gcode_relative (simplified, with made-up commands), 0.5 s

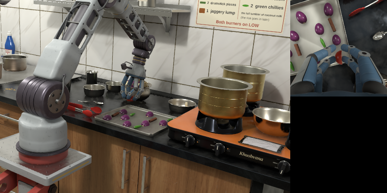R 821 8 74, -27 7 -96, 26 97 0, 11, tips 18 -13 146, 18 14 147, -18 15 147, -18 -15 147. Camera -476 -845 509, 83 49 -27, 53 -85 6

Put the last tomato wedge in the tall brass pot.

G91 G1 X27.9 Y-59.4 Z74.0 A-5.0 B-6.3 C9.6 S11.2
M100 (middle) 0.0 -1.2 -0.2
M100 (ring) 0.0 1.7 -1.6
